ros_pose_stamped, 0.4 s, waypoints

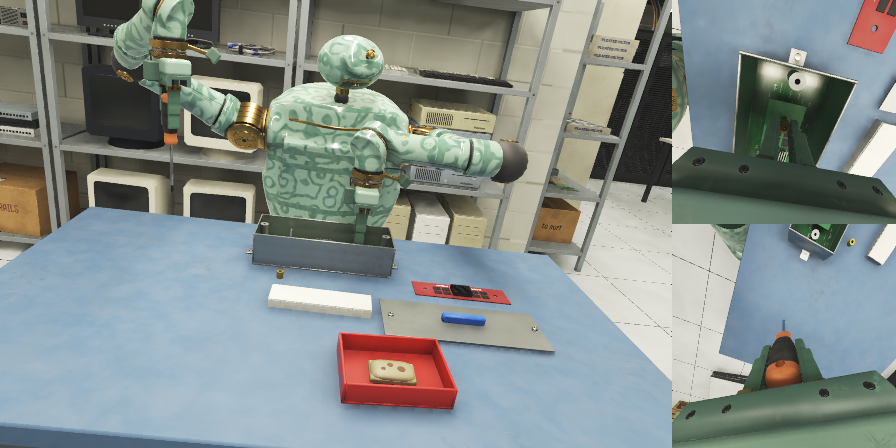R 430 -343 275, 1 0 -100, 80 60 1, 31. L 421 68 67, 0 0 -100, 100 1 0, 13. Base. Camera 1376 -26 463, -93 4 -36, 0 99 12
right_pose: {position: {x: 0.4298, y: -0.3434, z: 0.2746}, orientation: {x: 0.448, y: 0.894, z: 0.003, w: 0.004}}
right_gripper: {position: 0.0315}
left_pose: {position: {x: 0.4214, y: 0.0678, z: 0.0666}, orientation: {x: -0.705, y: -0.709, z: 0.002, w: 0.001}}
left_gripper: {position: 0.0129}
base: {forward: 0.0000, left: 0.0000, turn_left: 0.000}

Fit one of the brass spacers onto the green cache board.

right_pose: {position: {x: 0.4300, y: -0.3429, z: 0.2750}, orientation: {x: 0.448, y: 0.894, z: 0.003, w: 0.004}}
right_gripper: {position: 0.0002}
left_pose: {position: {x: 0.4216, y: 0.0687, z: 0.0566}, orientation: {x: -0.706, y: -0.708, z: 0.006, w: -0.004}}
left_gripper: {position: 0.0073}
base: {forward: -0.0001, left: 0.0000, turn_left: 0.000}
